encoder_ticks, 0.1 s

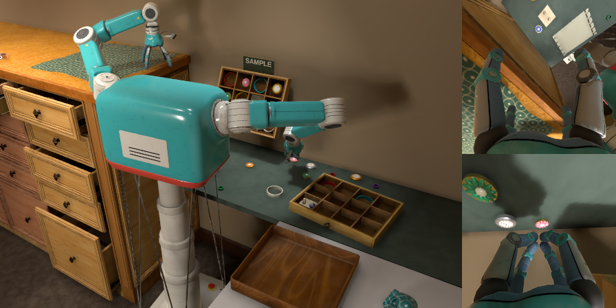R joints 64 72 -97 110 29 -36 44, 493 -334 81, 57 12 -81, 55 68 49, 9, tips 0 -11 123, 11 0 123, 0 11 123, -11 0 123. L joints 97 76 -60 107 -63 109 -31, 386 289 461, 0 0 -100, 0 -100 0, 126, tips 0 73 123, 73 0 123, 0 -73 123, -73 0 123. Torso joints 540. Base. Camera -1083 -797 1021, 78 38 -50, 43 -90 -2
2775,2866,940,3301,2383,1638,2553,9,0,-11,123,11,0,123,0,11,123,-11,0,123,3157,2908,1366,3262,1327,3284,1694,126,0,73,123,73,0,123,0,-73,123,-73,0,123,540,0,0,2048

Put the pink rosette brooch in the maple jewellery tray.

2771,2826,939,3260,2321,1645,2513,8,0,-11,123,11,0,123,0,11,123,-11,0,123,3157,2908,1366,3261,1327,3284,1694,126,0,73,123,73,0,123,0,-73,123,-73,0,123,540,0,0,2048
